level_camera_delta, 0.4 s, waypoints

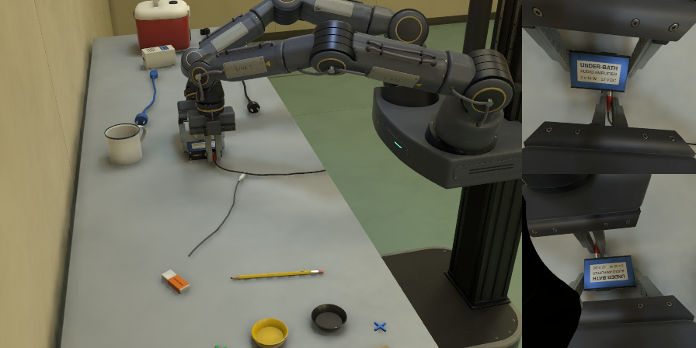R -170 703 1374, 11 79 -60, -98 0 -18, 85. L -138 700 1314, 0 100 -1, 98 0 19, 10. Camera 723, -1 50 87, 100 3 0

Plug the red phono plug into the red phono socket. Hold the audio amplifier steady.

R504500487498501499490 L498500516502501500490
